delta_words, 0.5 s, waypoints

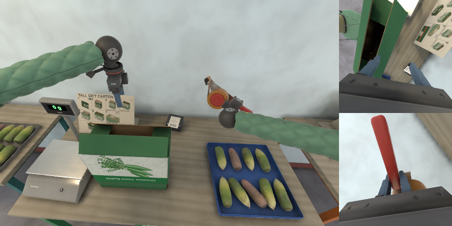R 356 506 648, 43 25 87, -38 92 -7, 22. L -205 409 537, -1 100 0, -14 0 99, 80. Base. Camera 915, 2 68 74, 100 -2 0

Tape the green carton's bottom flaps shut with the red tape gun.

R left 10 up 68 near 22 tipaway 6 ccw 25 tipright 24 close 22 L right 10 down 1 away 3 cw 1 B500500500
